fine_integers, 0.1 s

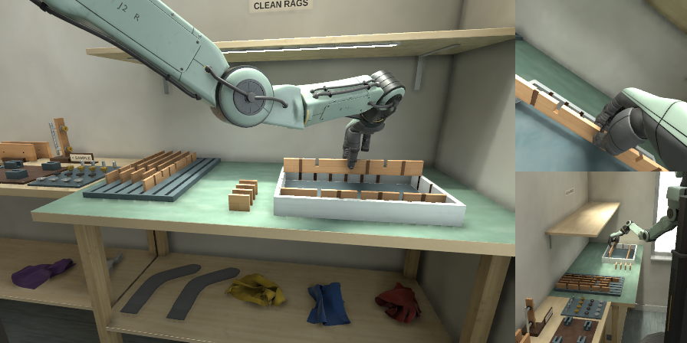R 805 166 92, 3 16 -99, 53 83 15, 3, tips 19 45 148, 30 67 150, 9 67 149, -13 45 71. Base. Camera 255 -464 295, 35 89 -28, 93 -37 -2
80451,16590,9170,-8661,-29945,-2555,255,1907,4530,14843,3011,6658,15031,861,6733,14947,-1314,4530,7114,0,0,0

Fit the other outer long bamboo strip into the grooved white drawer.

80409,16608,8650,-8664,-29946,-2555,54,2140,6294,14165,2843,5731,14696,783,5986,14611,-1316,4522,7112,-1,0,-2
